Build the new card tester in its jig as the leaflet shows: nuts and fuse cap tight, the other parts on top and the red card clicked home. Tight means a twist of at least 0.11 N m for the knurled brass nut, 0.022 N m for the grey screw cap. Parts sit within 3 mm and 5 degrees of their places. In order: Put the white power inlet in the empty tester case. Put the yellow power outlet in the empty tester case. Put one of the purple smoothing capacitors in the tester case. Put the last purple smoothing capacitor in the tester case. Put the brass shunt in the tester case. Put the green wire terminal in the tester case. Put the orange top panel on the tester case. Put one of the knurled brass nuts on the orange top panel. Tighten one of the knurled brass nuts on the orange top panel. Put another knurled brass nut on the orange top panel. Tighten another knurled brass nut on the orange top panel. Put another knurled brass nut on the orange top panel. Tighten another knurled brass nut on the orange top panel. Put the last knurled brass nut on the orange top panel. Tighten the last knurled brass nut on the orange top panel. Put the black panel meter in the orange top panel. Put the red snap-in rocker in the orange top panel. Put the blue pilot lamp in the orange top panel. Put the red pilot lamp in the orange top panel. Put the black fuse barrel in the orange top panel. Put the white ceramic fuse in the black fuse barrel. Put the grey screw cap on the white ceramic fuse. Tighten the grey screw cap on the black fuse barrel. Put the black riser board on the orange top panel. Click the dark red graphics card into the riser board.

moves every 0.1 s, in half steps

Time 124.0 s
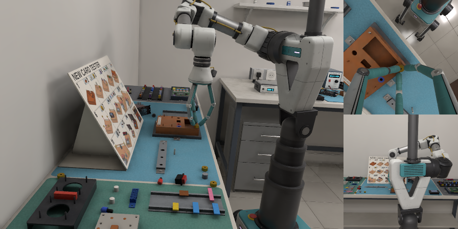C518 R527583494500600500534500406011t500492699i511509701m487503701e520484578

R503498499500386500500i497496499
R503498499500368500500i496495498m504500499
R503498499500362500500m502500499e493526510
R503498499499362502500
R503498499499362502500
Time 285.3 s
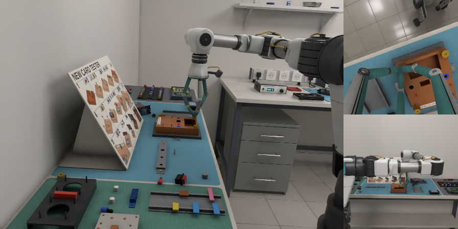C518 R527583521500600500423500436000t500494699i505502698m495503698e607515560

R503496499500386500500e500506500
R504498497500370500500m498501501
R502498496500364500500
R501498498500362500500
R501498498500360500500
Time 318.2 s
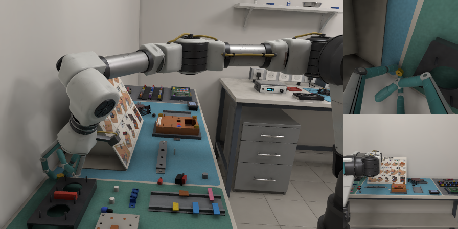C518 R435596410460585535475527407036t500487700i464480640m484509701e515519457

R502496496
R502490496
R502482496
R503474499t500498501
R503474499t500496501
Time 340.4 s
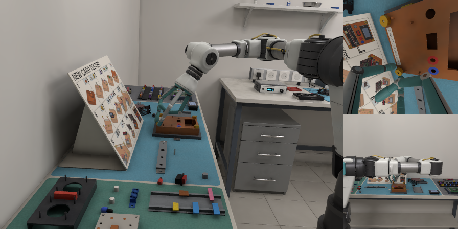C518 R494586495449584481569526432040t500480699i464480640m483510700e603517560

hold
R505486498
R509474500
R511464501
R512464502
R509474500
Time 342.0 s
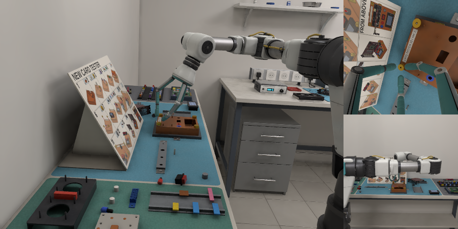C518 R495580495458589484591540486024t500481699i515509700m484510700e598516559

R495498493556388500500
R494496495553384498500
R492496494551382497500
R492496494547380495500
R492496494544380494500e443498484
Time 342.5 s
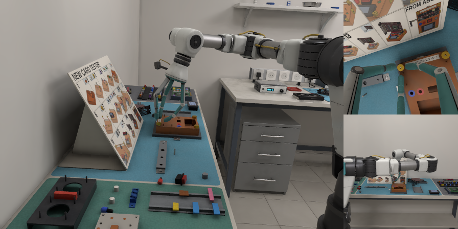C518 R494580495472595489564527572024t500481699i516509700m484510700e586516557

R494496495540378492500e445494485
R494498495536378492500e446492483
R494498495531376489500e447494481
R492498494527376487500e446496478
R492496494523376487500e447496477
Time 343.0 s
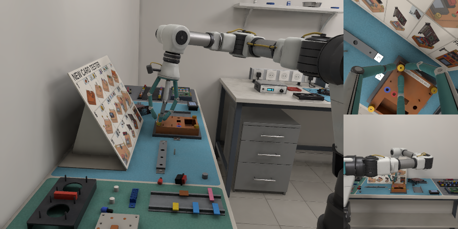C518 R493581494488599495481503598024t500481699i516509700m484510700e574515553

R492498494521378486500e452494479
R496496495515390488500
R496498495511406488500
R497498496507430490500
R499500497504454493500
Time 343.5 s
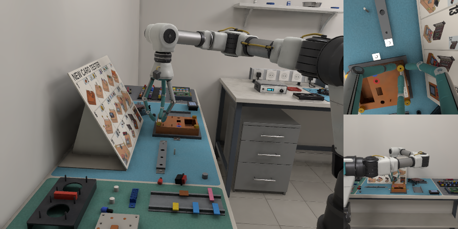C518 R492581494499600499421500562024t500481699i516509700m484510700e564514548

R501498498502476496500
hold
hold
hold
R504506497
R503516499
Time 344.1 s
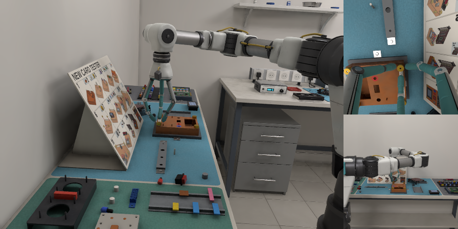C518 R492581494500600500417500556024t500481699i516509700m484510700e563514548

R503522499
R503522499
R503514499
hold
hold
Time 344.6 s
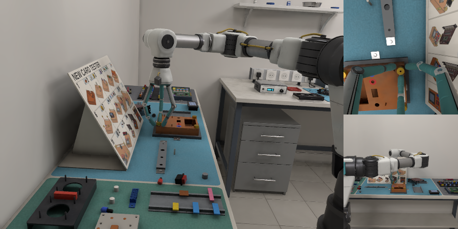C518 R492586494500600500417500557024t500481699i516509700m484510700e564515548

hold
Rt500503500i497498500m502498500
R503498499t500505500i495497500m504497500
Rt500505500m504497500
R504498497500506500500t500501499i498499499m502499499
R502498496500534500500t500505498i493496497m506496497
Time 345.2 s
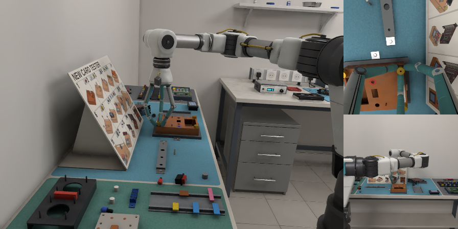C518 R493586494500600500419500558015t500485699i512507700m488507699e564515548

R502498496500568500500t500504499i494497498m505497498
R501498498500594500500
R503496499502604501500
R503496499502606501500i494497498m505497499
R503498499502600501500t500504499e502496501
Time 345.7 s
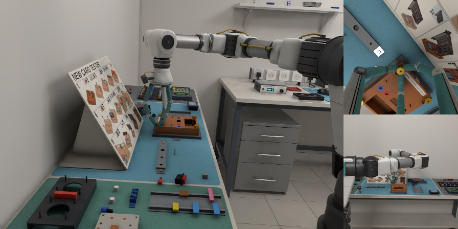C518 R493586494500600500474500596014t500486699i511506699m489507699e564515548

R501498498500570500500
R501498498500538500500
hold
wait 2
Rt500503499i495498499m503497499
Rt500501500i498499500m501499500
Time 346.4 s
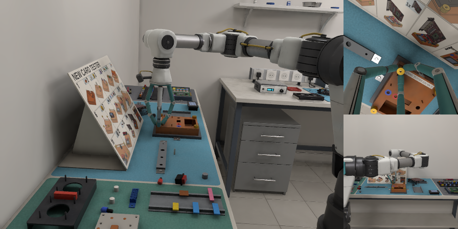C518 R492586494500600500497500600013t500487699i511506699m489507699e563514548

Rt500499500i501500500m499500500
Rt500498500i501501500m499501500
Rt500498500i502501500m498501500
Rt500498500i502501500m498501500
Ri502501500m498502500
Rm498502500
R504496497m498502500
R504490497m498501500
R504482497
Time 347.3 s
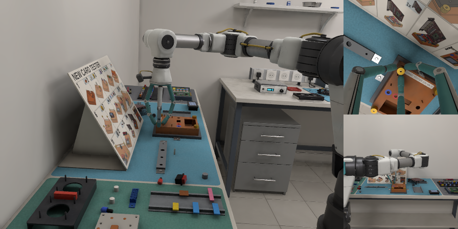C518 R492585494500600500497500600021t500483699i515508700m484510699e563514548

R503478499t500499500i501501500
R503478499m500499500
hold
hold
hold
hold
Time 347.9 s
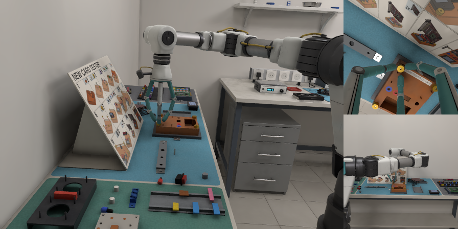C518 R493583494500600500497500600023t500482699i515509700m484509699e563514548

R501496498500478500500t500505500i495497500m504498500
R503496499500452500500
R504496497500420500500t500505500i495497500m504498500
R504498497500398500500t500505500i495497500m504498500
R504498497500384500500m504498500
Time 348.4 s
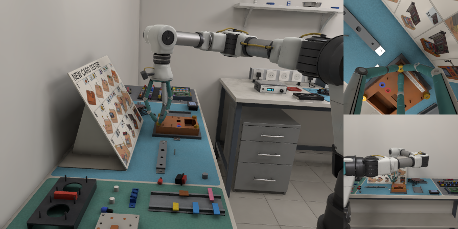C518 R493582494500600500460500592010t500489699i510505700m489506699e563514548

R501498498500378500500t500503500m504498500
R501496498500376500500t500504499i495497498m504497499e502498501
R501496498500376500500t500501500i500500499m501499500
R503498499500376500500i501501500
R503498499500380500500
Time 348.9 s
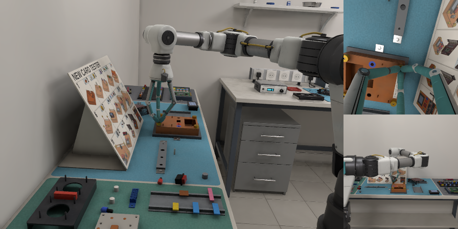C518 R492582494500600500403500525002t500492699i507504699m493504699e563514548

R503498499500394500500t500499500
R504498497500416500500
R504504497500448500500
R504510497500478500500
R503510499500518500500
